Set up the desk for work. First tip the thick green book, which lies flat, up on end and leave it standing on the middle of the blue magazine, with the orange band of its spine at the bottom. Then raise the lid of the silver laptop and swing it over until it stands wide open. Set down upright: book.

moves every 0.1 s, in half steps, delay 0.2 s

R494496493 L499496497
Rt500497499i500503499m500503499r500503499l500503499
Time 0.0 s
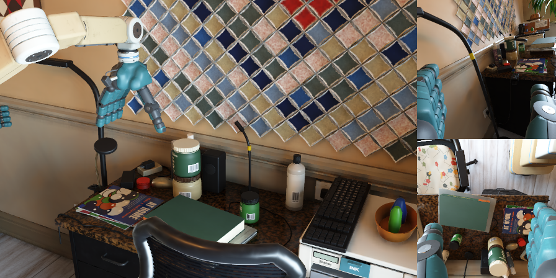C522 R442618580500600500413500549156t500404681i543593684m514593684r486593684l457593684e400543508 L268680734600507504502521402156t500597680i543407683m514407683r486407683l457407683e192649653

Rt500490494i500510495m500510495r500510495l500510495
Rt500482488i500518490m500518490r500518490l500518490
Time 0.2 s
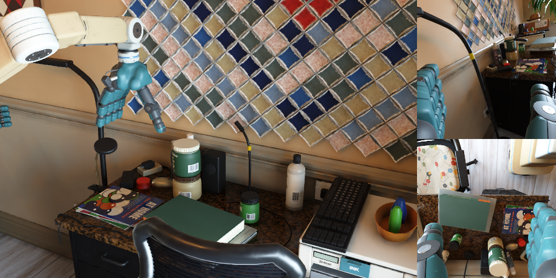C522 R442619580500600500413500549156t500403680i543593684m514593684r486593684l457593684e400542509 L268680734600508504502521402156t500597680i543407683m514407683r486407683l457407683e192649653

Rt500483487i500519488m500519488r500519488l500519488
Rt500481485i500516489m500516489r500516489l500516489
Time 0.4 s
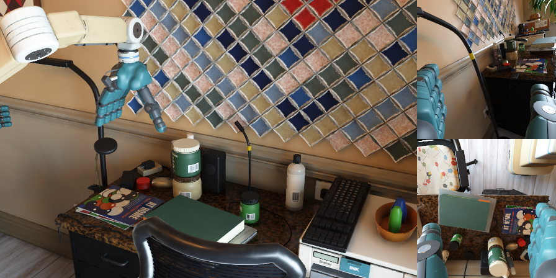C522 R442619580500600500413500549156t500399678i543599681m514599681r486599681l457599681e400542509 L268680734600508504502521402156t500597680i543407683m514407683r486407683l457407683e192649653

Rt500485487i500513490m500513490r500513490l500513490
Rt500489491i500508494m500508494r500508494l500508494
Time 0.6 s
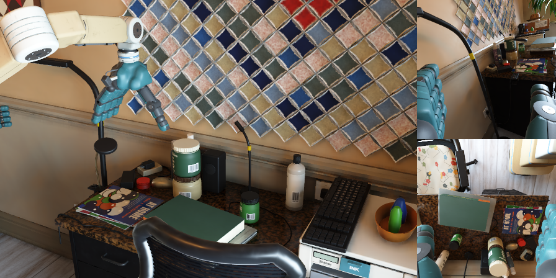C522 R442618580500600500413500549156t500389671i543611673m514611673r486611673l457611673e400542509 L268680734600508504502521402156t500597680i543407683m514407683r486407683l457407683e192649653

hold
hold
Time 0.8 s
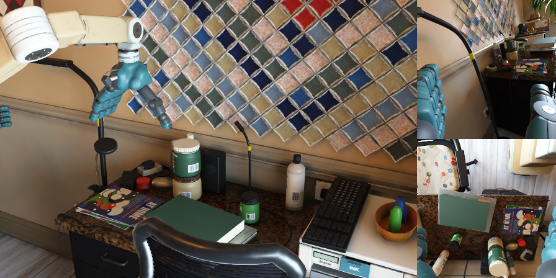C522 R442618580500600500413500549156t500381664i543619668m514619668r486619668l457619668e400542509 L268680734600508504502521402156t500597680i543407683m514407683r486407683l457407683e192649653

R495496491
R502496490501498498500
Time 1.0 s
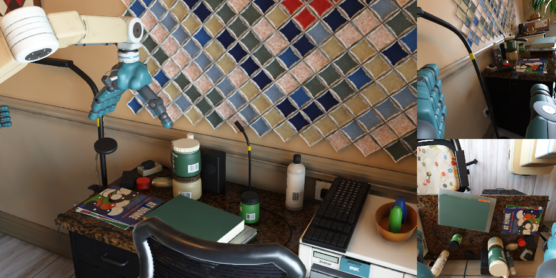C522 R442618580500600500413500549156t500378661i543621666m514621666r486621666l457621666e400542509 L268680734600508504502521402156t500597680i543407683m514407683r486407683l457407683e192649653

R513496490504494495500
R524498489507490494500
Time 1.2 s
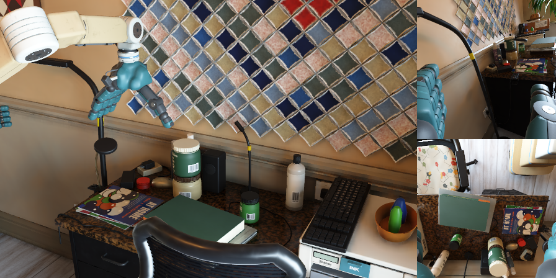C522 R443618580500600500412500548156t500377661i543621666m514621666r486621666l457621666e400542508 L268680734600508504502521402156t500597680i543407683m514407683r486407683l457407683e192649653

R537500485507486494500
R549502482507482490500
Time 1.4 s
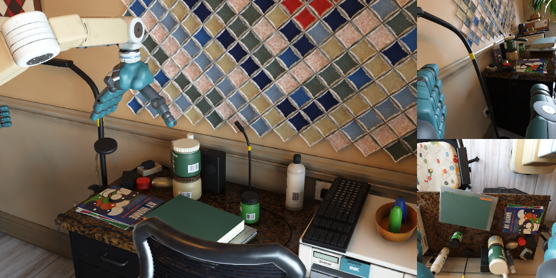C522 R445618580502600502411501546156t500377661i543621666m514621666r486621666l457621666e401544507 L268680734600508504502521402156t500597680i543407683m514407683r486407683l457407683e192649653

R555504483507478488500
R561508480508476486500e518550488
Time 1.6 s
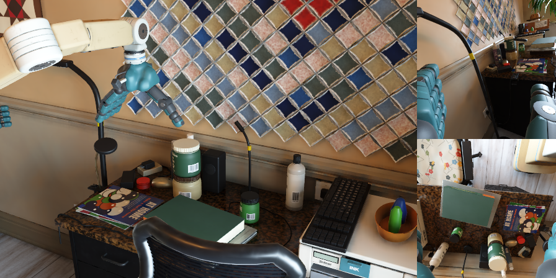C522 R450619579504600504409502541156t500377661i543621666m514621666r486621666l457621666e402547506 L268680733600508504502521402156t500597680i543407683m514407683r486407683l457407683e192649653

R569514477508474486500e522570485
R571524476506474485500
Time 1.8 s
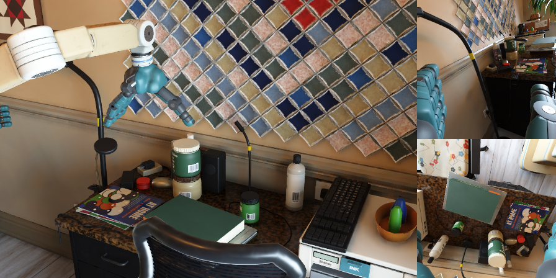C522 R457620578507599508405504532156t500377661i543621666m514621666r486621666l457621666e404551505 L268680734600508504502521402156t500597680i543407683m514407683r486407683l457407683e192649653

R572536474503472484500
R569548477503470484500
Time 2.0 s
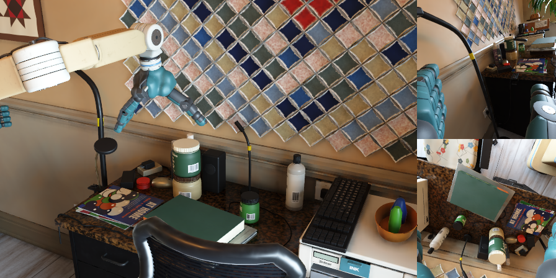C522 R466622576511599512403508523156t500377661i543621666m514621666r486621666l457621666e406558504 L268680734600508504502521402156t500597680i543407683m514407683r486407683l457407683e192649653

R564560482500470485500
R558570488497470488500
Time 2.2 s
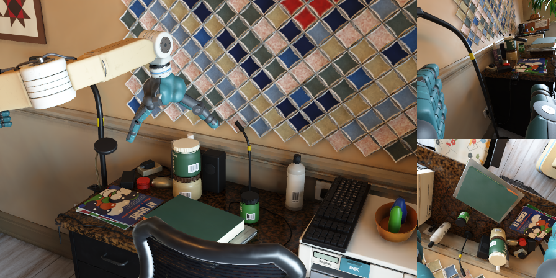C522 R474626574514598514401513512156t500377661i543621666m514621666r486621666l457621666e408567503 L268679733600508504502521402156t500597680i543407683m514407683r486407683l457407683e192649653

R549584497493468491500
R537594505491466492500
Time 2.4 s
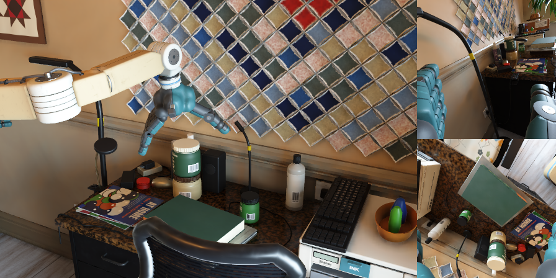C522 R482634572517597516401517500156t500377661i543621666m514621666r486621666l457621666e410576504 L268679733600508504502521402156t500597680i543407683m514407683r486407683l457407683e192649653

R525600513490466493500
R512602523488464497500
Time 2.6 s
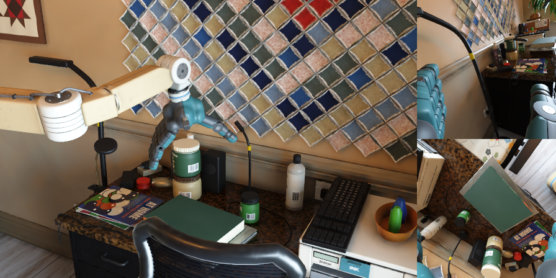C522 R487643572517597516403519487156t500377661i543621666m514621666r486621666l457621666e413588507 L268680733600508504502521402156t500597680i543407683m514407683r486407683l457407683e192649653

R499602532487464499500
R487600540485464500500
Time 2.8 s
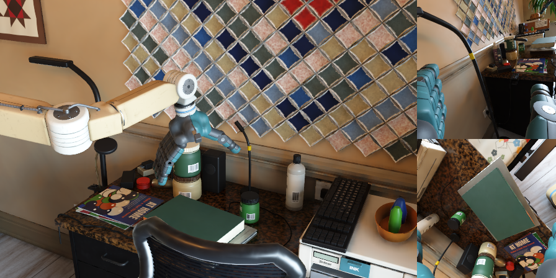C522 R490655574516598514406519473156t500377661i543621666m514621666r486621666l457621666e414598512 L268680734600508504502521402156t500597680i543407683m514407683r486407683l457407683e192649653

R477594542484464502500
R469586546485464504500
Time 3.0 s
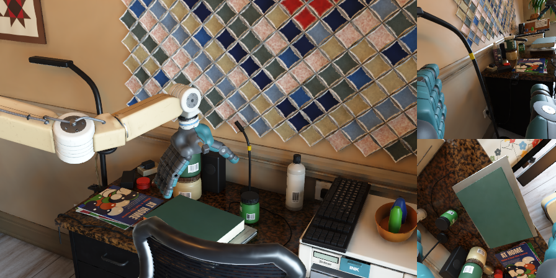C522 R490666577513598511410517459156t500377661i543621666m514621666r486621666l457621666e414607519 L268680734600508504502521402156t500597680i543407683m514407683r486407683l457407683e192649652

R464578548487466505500
R462566547489468504500
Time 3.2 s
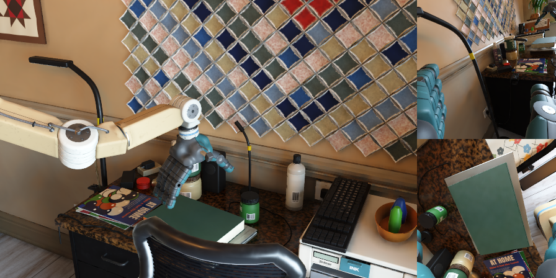C522 R487679583509599506419511443156t500377661i543621666m514621666r486621666l457621666e413617531 L268680734600508504502521402156t500597680i543407683m514407683r486407683l457407683e192649652

R464554543489472504500
R467542536491476505500
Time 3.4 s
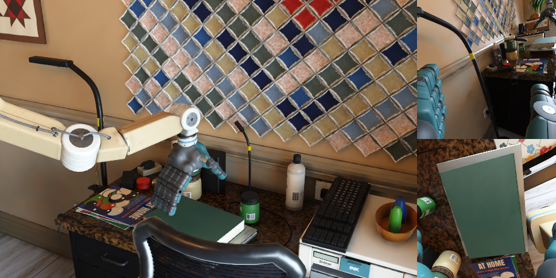C522 R484685587507600504425508435156t500377661i543621666m514621666r486621666l457621666e412620534 L268680734600508504502521402156t500597680i543407683m514407683r486407683l457407683e192649652

R469532530494480504500
R476520520495486502500
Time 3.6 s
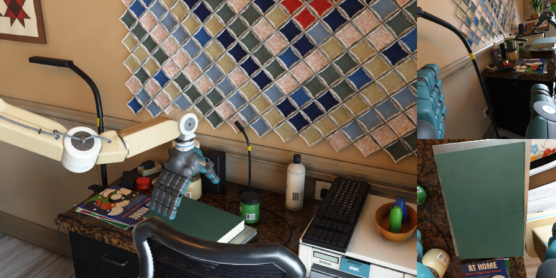C522 R481691591505600501432504427156t500377661i543621666m514621666r486621666l457621666e410624540 L268680734600508504502521402156t500597680i543407683m514407683r486407683l457407683e192649652

R484510513497492501500
hold
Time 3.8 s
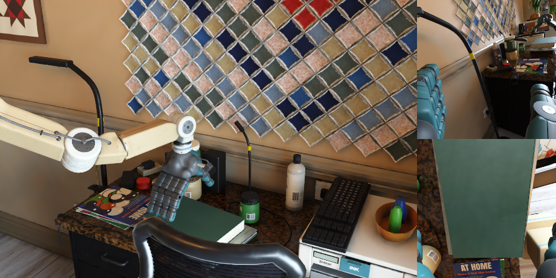C522 R478695594503600499437501422156t500377661i543621666m514621666r486621666l457621666e409626544 L268680734600508504502521402156t500597680i543407683m514407683r486407683l457407683e192649652

hold
hold
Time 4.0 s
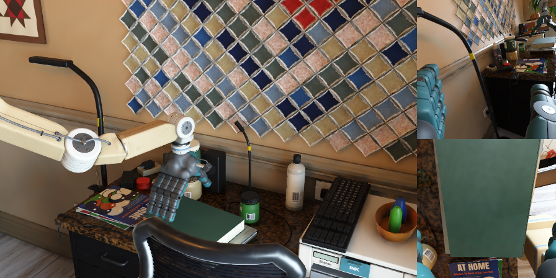C522 R477696595503600498439500421156t500377661i543621666m514621666r486621666l457621666e408627546 L268680734600508504502521402156t500597680i543407683m514407683r486407683l457407683e192649652

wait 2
R494494498
R493492497
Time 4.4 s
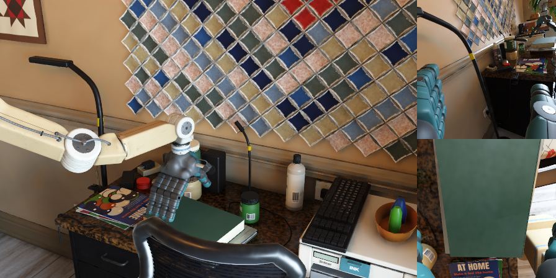C522 R477696595503600498439500421156t500377661i543621666m514621666r486621666l457621666e408627546 L268680734600508504502521402156t500597680i543407683m514407683r486407683l457407683e192649652

hold
R497494497
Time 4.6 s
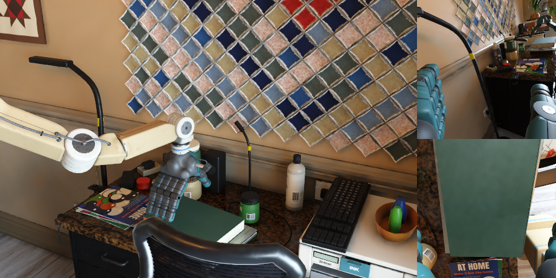C522 R477696595503600498439500421156t500377661i543621666m514621666r486621666l457621666e408627546 L268680734600508504502521402156t500597680i543407683m514407683r486407683l457407683e192649652

hold
hold
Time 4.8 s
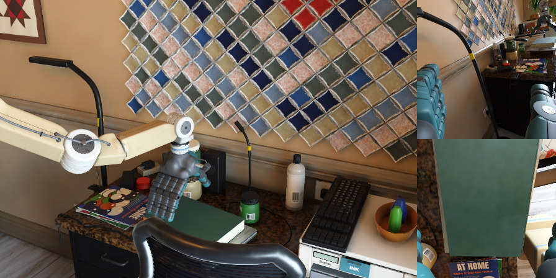C522 R476696595503600498439500421156t500377661i543621666m514621666r486621666l457621666e408627545 L268680734600508504502521402156t500597680i543407683m514407683r486407683l457407683e192649652

R496516498t500505505i500494503m500494503r500494503l500494503
R497536497t500511509i500489507m500489507r500489507l500489507
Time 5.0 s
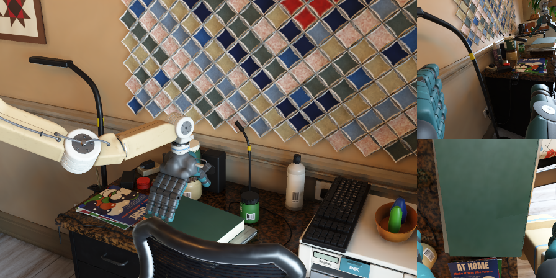C522 R476696595503600498439500421156t500377661i543621666m514621666r486621666l457621666e408627545 L268680734600508504502521402156t500597680i543407683m514407683r486407683l457407683e192649652

R499550497t500512510i500487508m500487508r500487508l500487508
R499550497t500513510i500489508m500489508r500489508l500489508
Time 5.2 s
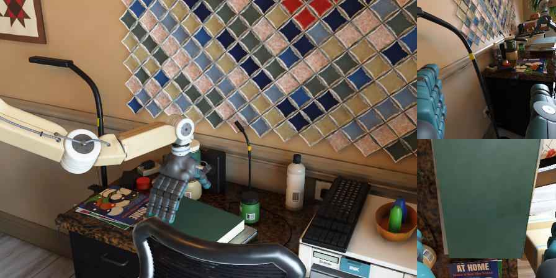C522 R476700594503600498439500421156t500380664i543616669m514616669r486616669l457616669e408629547 L268680734600508504502521402156t500597680i543407683m514407683r486407683l457407683e192649652

R496548498t500513510i500490507m500490507r500490507l500490507
R496538498t500513509i500489507m500489507r500489507l500489507
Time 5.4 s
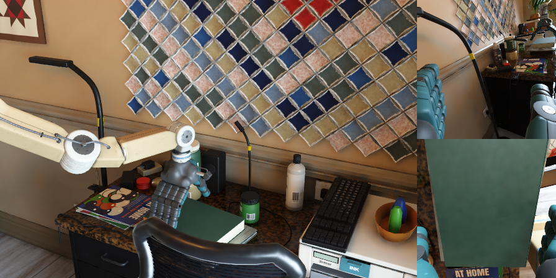C522 R477704594502600498439500421156t500385668i543610673m514610673r486610673l457610673e407629548 L268680734600508504502521402156t500597680i543407683m514407683r486407683l457407683e192649652

R496520500t500504502i500498501m500498501r500498501l500498501
Rt500508504i500495502m500495502r500495502l500495502
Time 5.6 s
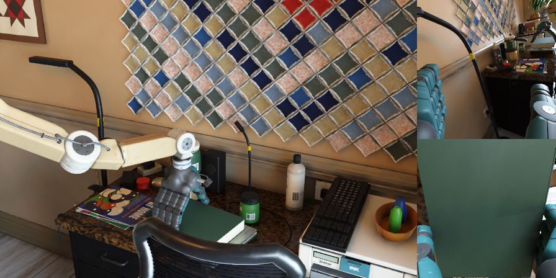C522 R477709594502600498439500421156t500389672i543606676m514606676r486606676l457606676e406630550 L268680734600508504502521402156t500597680i543407683m514407683r486407683l457407683e192649652

R496518498500506500500t500513506i500494502m500494502r500494502l500494502
R496514498500512500500t500515507i500493503m500493503r500493503l500493503
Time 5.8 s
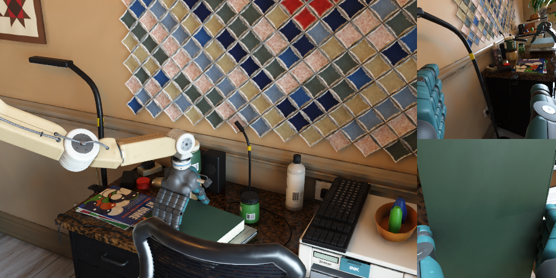C522 R477709594503600498439500421156t500389671i543606676m514606676r486606676l457606676e406630552 L267680733600507504502521402156t500597680i543407683m514407683r486407683l457407683e192649652

R496514498499524497500
R496514498499536497500
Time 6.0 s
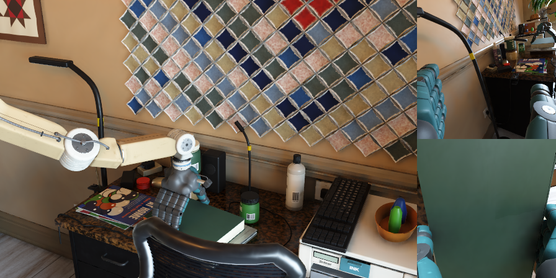C522 R477710594502600498438500421156t500389671i543606676m514606676r486606676l457606676e406629552 L267680734600507504502521402156t500597680i543407683m514407683r486407683l457407683e192649653

R495514496500544500500
R495512496502548501500
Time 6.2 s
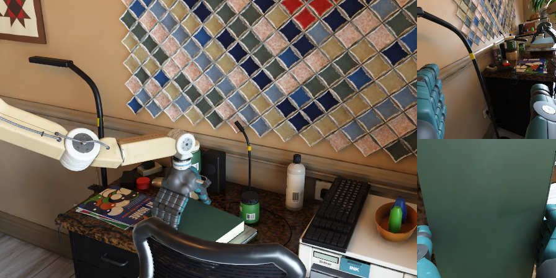C522 R477710595503600497433500426156t500390671i543606676m514606676r486606676l457606676e406629553 L268680734600507504502521402156t500597680i543407683m514407683r486407683l457407683e193649653

R496512494503548499500
R497512492504548502500
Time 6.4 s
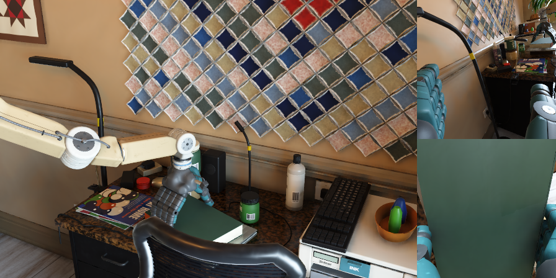C522 R477710595501600497421499439156t500390671i543606676m514606676r486606676l457606676e407629554 L267680734600507504502521402156t500597680i543407683m514407683r486407683l457407683e192649653

R497512492506548502500
R495512491508548501500
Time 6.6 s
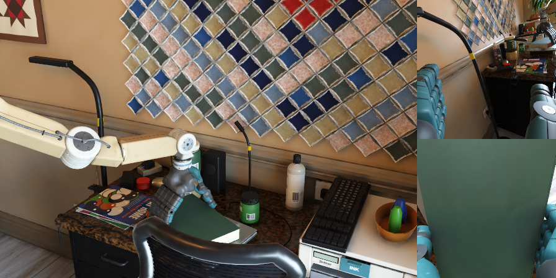C522 R477710595501600498415500448156t500390671i543606676m514606676r486606676l457606676e407629554 L268680734600507504502521402156t500597680i543407683m514407683r486407683l457407683e192649653

R493512491510546502500
R493512491510544502500
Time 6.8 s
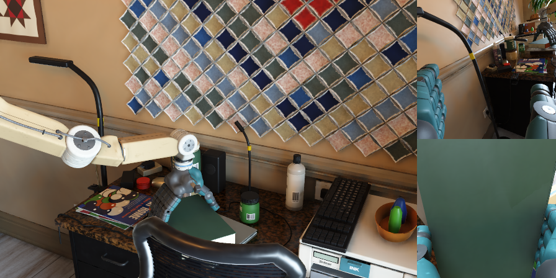C522 R477710595500600500408500461156t500389671i543606676m514606676r486606676l457606676e407628554 L268680734600507504502521402156t500597680i543407683m514407683r486407683l457407683e192649652

R494512493512544503500
R494512493514544502500
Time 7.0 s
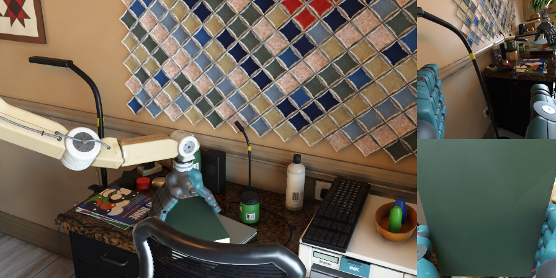C522 R477710595499600504403500477156t500389671i543606676m514606676r486606676l457606676e407629550 L268680734600507504502521402156t500597680i543407683m514407683r486407683l457407683e192649652

R494512493515546500500
R492512494513546501500
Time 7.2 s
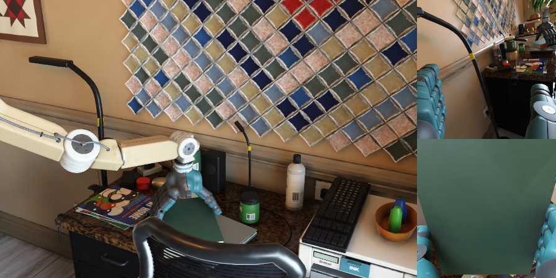C522 R477710595500600508400500491156t500389671i543606676m514606676r486606676l457606676e407630547 L267680734600507504502521402156t500597680i543407683m514407683r486407683l457407683e192649652

R492512494511544500500
R493512495509544499500
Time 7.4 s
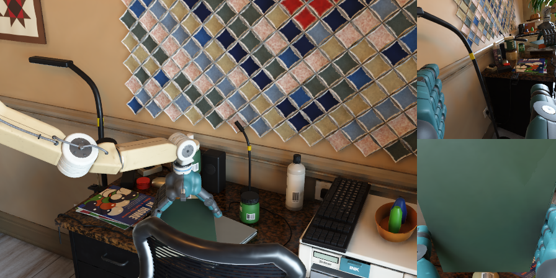C522 R477710594501599512400500502156t500389671i543606676m514606676r486606676l457606676e407630545 L268680734600507504502521402156t500597680i543407683m514407683r486407683l457407683e192649653

R493512495507546499500
R494512498507546499500
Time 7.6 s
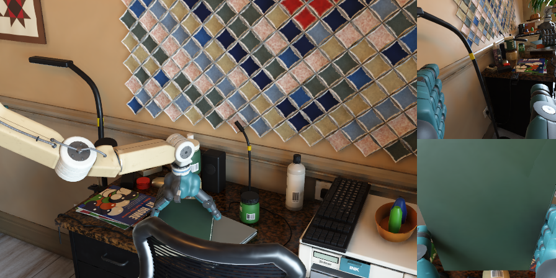C522 R476710594502599514401500515156t500389671i543606676m514606676r486606676l457606676e406632541 L268680734600507504502521402156t500597680i543407683m514407683r486407683l457407683e192649653

R495512496504546500500
R495512496503548499500
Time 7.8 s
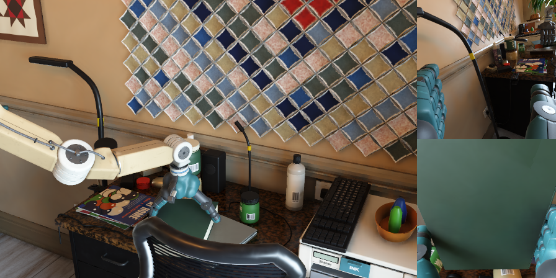C522 R476710594505599515404500529156t500389671i543606676m514606676r486606676l457606676e406633538 L268680734600507504502521402156t500597680i543407683m514407683r486407683l457407683e192649653

R495512496503548499500
R496512494503546499500
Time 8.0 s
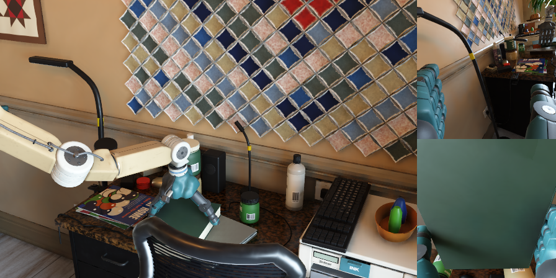C522 R476710594507599515410500543156t500389671i543606676m514606676r486606676l457606676e405633537 L268680734600507504502521402156t500597680i543407683m514407683r486407683l457407683e192649653

R498512495502546501500
R498512495502546501500
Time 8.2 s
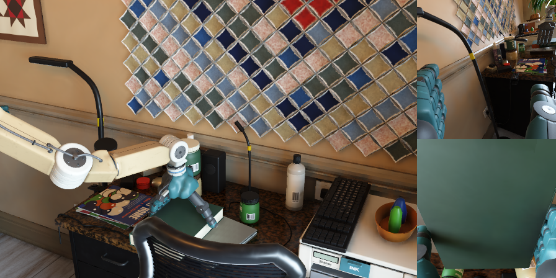C522 R476710594510599514417500556156t500389671i543606676m514606676r486606676l457606676e404634536 L268680734600507504502521402156t500597680i543407683m514407683r486407683l457407683e192649653

R498512495501544498500
R497512492503542499500
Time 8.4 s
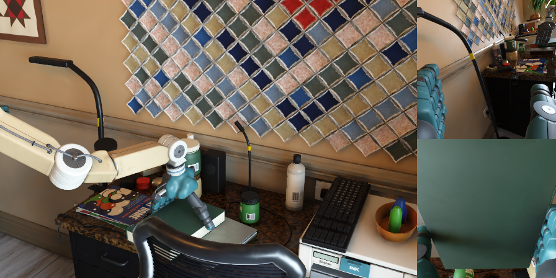C522 R476710594512599512428500570156t500389670i543606676m514606676r486606676l457606676e404635536 L268680734600507504502521402156t500597680i543407683m514407683r486407683l457407683e192649653

R497512492502534501500
R499512493500524500500
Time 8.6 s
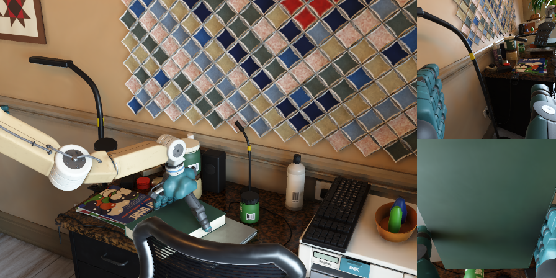C522 R477710594514599511438500579156t500389670i543606676m514606676r486606676l457606676e404635535 L268680734600507504502521402156t500597680i543407683m514407683r486407683l457407683e192649653

R498512495500516500500
R496512494
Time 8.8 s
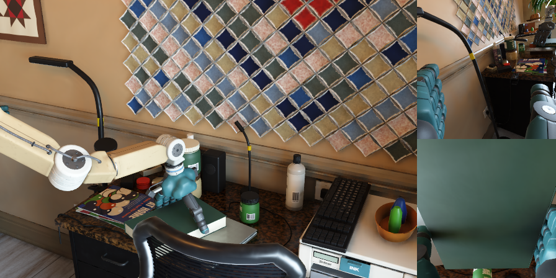C522 R477710594514599509443500582156t500389670i543606676m514606676r486606676l457606676e404635536 L268680734600507504502521402156t500597680i543407683m514407683r486407683l457407683e192649653

hold
hold
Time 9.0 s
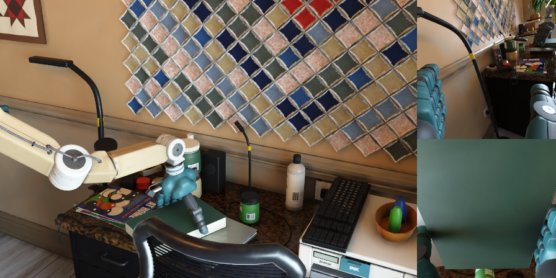C522 R477710594514599509444500583156t500389670i543606676m514606676r486606676l457606676e404635536 L268680734600507504502521402156t500597680i543407683m514407683r486407683l457407683e192649653

Rt500507505i500497502m500497502r500497502l500497502
Rt500499500i500499500m500499500r500499500l500499500
Rt500499499i500501499m500501499r500501499l500501499
Rt500499499i500502499m500502499r500502499l500502499
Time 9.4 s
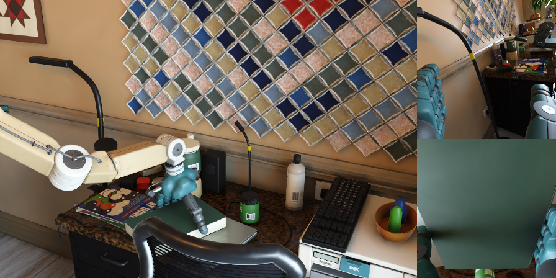C522 R477710594514599509444500583156t500387670i543606676m514606676r486606676l457606676e404635536 L268680734600507504502521402156t500597680i543407683m514407683r486407683l457407683e192649653

Rt500499498i500502498m500502498r500502498l500502498 L499496497
Rt500499498i500502498m500502498r500502498l500502498
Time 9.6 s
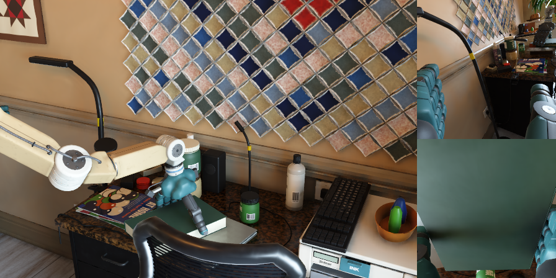C522 R477710594514599509445500584156t500386669i543607675m514607675r486607675l457607675e403636536 L268680734600507504502521402156t500597680i543407683m514407683r486407683l457407683e192649653

Rt500492493i500512492m500512492r500512492l500512492
R497500497501502498500t500490492i500514491m500511493l500514491
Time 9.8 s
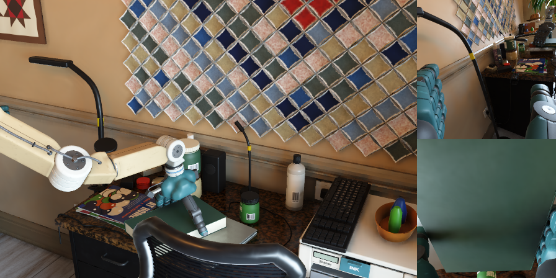C522 R477711594514599509446500584156t500385668i543609673m514609673r486609673l457609673e403636536 L268680734600508504502521402156t500597680i543407683m514407683r486407683l457407683e192649653

Ri500511493m500508495r500508495l500509494
Rt500496497i500503498l500502499
